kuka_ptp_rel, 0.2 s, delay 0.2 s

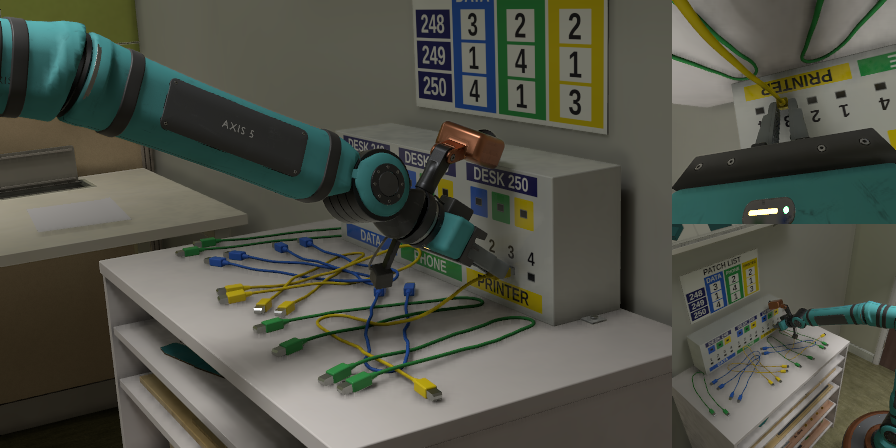R joints 14 4 112 -13 10 14, 814 -202 65, 77 -24 -59, 29 96 0, 13. Camera -194 -963 436, 67 70 -24, 71 -70 -6

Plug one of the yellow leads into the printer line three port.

PTP_REL {A1 0.02, A2 0.18, A3 -0.10, A4 -0.14, A5 -0.33, A6 0.14}
GRIP(0.3)
